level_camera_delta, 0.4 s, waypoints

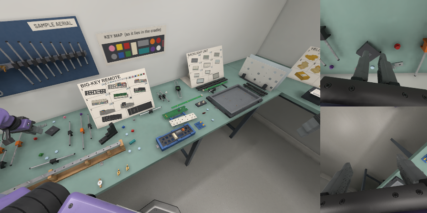R 537 351 207, 0 100 0, -97 0 24, 94. L -699 580 366, -3 96 29, -98 2 -17, 22. Base. Head 14 46. Camera 1515, 0 72 70, 100 0 0

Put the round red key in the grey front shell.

R500500500 L442518498501488502500
